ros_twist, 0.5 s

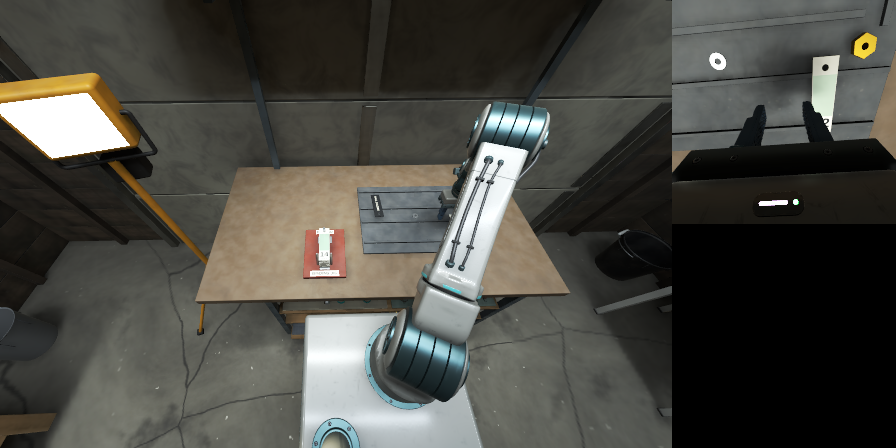R 544 -286 79, -1 0 -100, 0 -100 0, 45. Base. Camera -3 148 795, 59 -2 -81, -3 -100 0

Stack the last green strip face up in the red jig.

twist: {linear: {x: 0.011, y: -0.102, z: -0.038}, angular: {x: 0.00, y: 0.00, z: 0.00}}
gripper: {position: 0.045}
cmd_vel: {linear: {x: 0.000, y: 0.000}, angular: {z: 0.000}}
